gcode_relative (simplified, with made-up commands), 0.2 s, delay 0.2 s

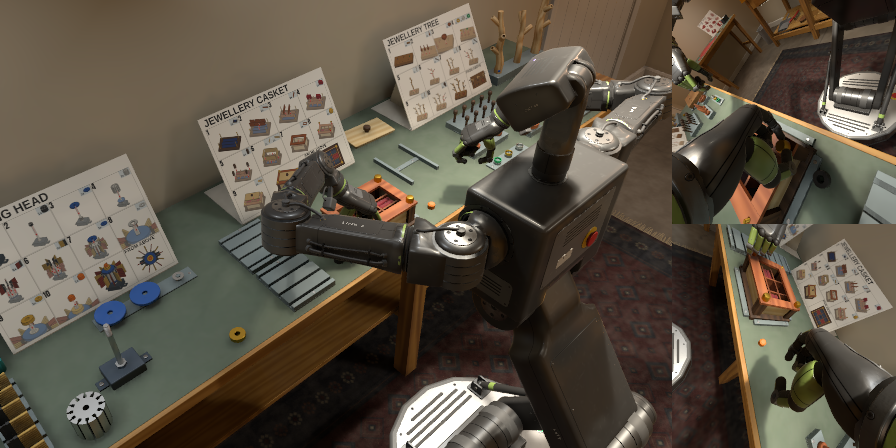R 371 -287 128, 2 0 -100, 66 75 1, 16, tips 17 25 107, 17 69 108, 7 43 74, -10 40 66, -22 39 60. L 416 88 82, 0 1 -100, 58 82 1, 8, tips 18 -31 107, 18 -62 108, 6 -45 63, -10 -43 56, -22 -42 51. Base. Camera -391 886 1125, 56 -50 -67, -67 -74 -1

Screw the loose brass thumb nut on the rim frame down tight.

T1 G91 G1 X0.1 Y-0.4 Z-0.2 A0.0 B0.0 C0.0 S16.1
T2 G91 G1 X0.0 Y0.4 Z-0.1 A0.2 B0.1 C-13.3 S0.0
